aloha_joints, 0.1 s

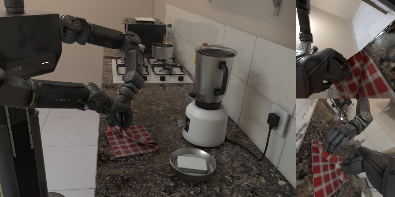R joints 82 17 -104 92 94 -26 -35, 470 122 88, 22 21 -95, -17 97 17, 0, tips 12 34 105, 18 44 106, 4 40 105, -11 38 102, -23 40 91. L joints 51 70 -80 117 117 -33 -104, 403 156 54, 42 -32 -85, 36 92 -16, 18, tips 13 -24 104, 18 -55 105, 4 -55 105, -10 -55 102, -24 -57 92. Torso joints 825. Camera 1042 -517 569, -54 74 -40, 80 60 5
[0.894, 1.223, -1.403, 2.045, 2.036, -0.583, -1.813, 0.23, 0.013, -0.024, 0.104, 0.018, -0.055, 0.105, 0.004, -0.055, 0.105, -0.010, -0.055, 0.102, -0.024, -0.057, 0.092, 1.431, 0.302, -1.810, 1.613, 1.636, -0.454, -0.619, 0.00, 0.012, 0.034, 0.105, 0.018, 0.044, 0.106, 0.004, 0.040, 0.105, -0.011, 0.038, 0.102, -0.023, 0.040, 0.091, 0.825]

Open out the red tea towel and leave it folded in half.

[0.894, 1.223, -1.403, 2.045, 2.036, -0.583, -1.813, 0.23, 0.013, -0.023, 0.104, 0.018, -0.055, 0.105, 0.004, -0.055, 0.105, -0.010, -0.055, 0.102, -0.023, -0.058, 0.092, 1.431, 0.302, -1.810, 1.613, 1.636, -0.454, -0.619, 0.00, 0.017, 0.071, 0.083, 0.016, 0.021, 0.094, 0.004, 0.030, 0.099, -0.011, 0.038, 0.102, -0.023, 0.041, 0.091, 0.825]
